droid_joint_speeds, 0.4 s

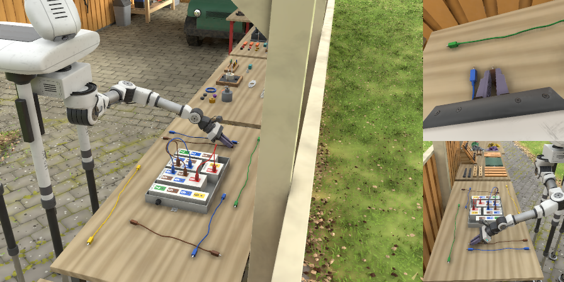R joints -95 84 107 87 93 21 4, 759 440 18, 79 6 -62, 7 -100 -1, 12. Torso joints 683. Base. Camera 1152 -1315 1026, -24 84 -48, 96 28 2

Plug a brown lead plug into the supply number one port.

[0.04, 0.27, -0.02, 0.14, 0.17, 0.18, -0.50, 1.00, 0.000, 0.000, 0.000, 0.000]
